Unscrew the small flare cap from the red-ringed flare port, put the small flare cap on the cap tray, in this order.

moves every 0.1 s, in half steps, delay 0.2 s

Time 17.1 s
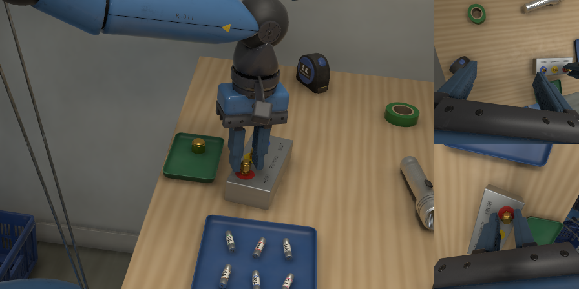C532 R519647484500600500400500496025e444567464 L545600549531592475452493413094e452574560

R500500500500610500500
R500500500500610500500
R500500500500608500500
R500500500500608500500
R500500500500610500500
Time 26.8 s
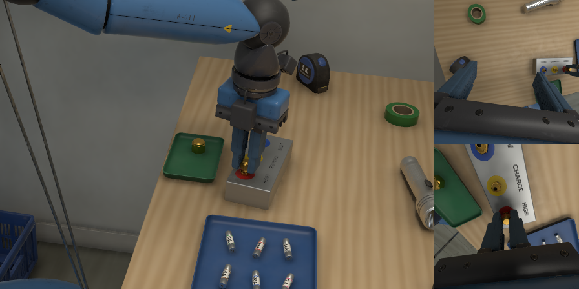C532 R519647484499600500591501458014e445566464 L545600549531592475452493413094e452574560

R500498500501462498500
R500498500501428498500
R500498500500406500500
R500498500500396500500
R500498500500392500500
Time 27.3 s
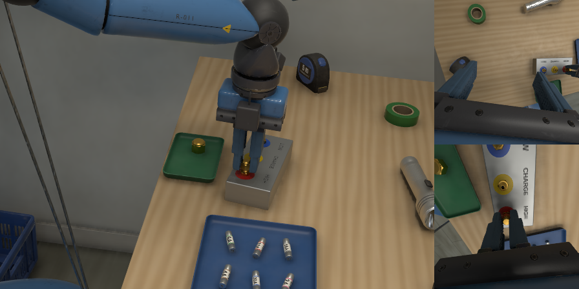C532 R519647484500600500600500495014e445567464 L545600549531592475452493413094e452574560

R500498500500392500500
R500498500500390500500
R500498500500390500500
R500496500500392500500
R500496500500392500500
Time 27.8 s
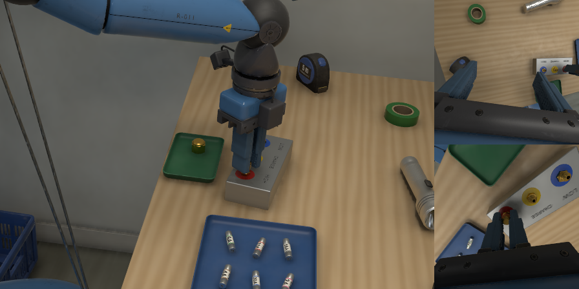C532 R519647484500600500555500584014e445567464 L545600549531592475452493413094e452574560

R500496500500390500500
R500496500500390500500
R500496500500392500500
R500496500500392500500
R500496500500390500500
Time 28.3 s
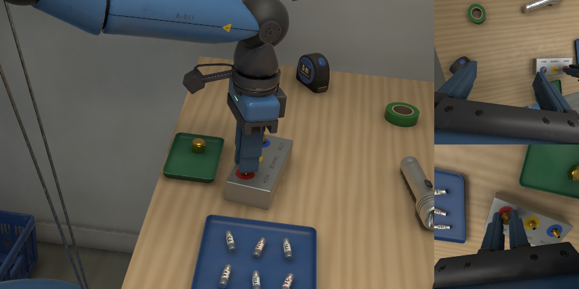C532 R519647484500600500455500590014e444567464 L545600549531592475452493413094e452574560

R500496500500390500500
R500496500500392500500
R500496500500392500500
R500496500500390500500
R500496500500390500500
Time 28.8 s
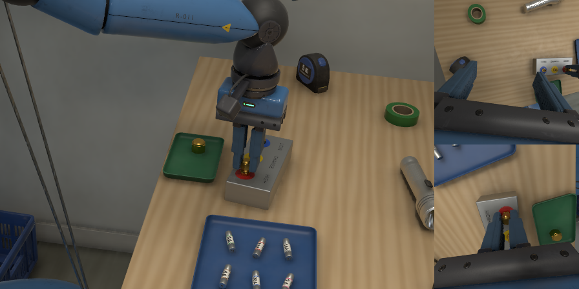C532 R519647484500600500400500507014e444567464 L545600549531592475452493413094e452574560

R500494500500392500500
R500494500500392500500
R500494500500390500500
R500494500500392500500
R500494500500402500500
